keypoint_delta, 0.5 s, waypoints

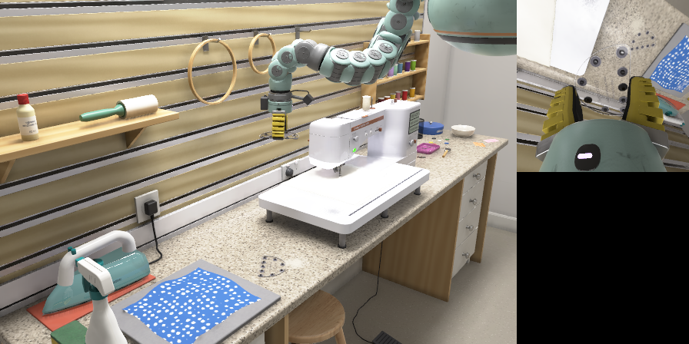R 55 376 1393, -1 100 0, -15 0 -99, 64. Camera 724, -1 34 94, 100 2 0

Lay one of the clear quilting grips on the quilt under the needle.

R544527522543501477460501527
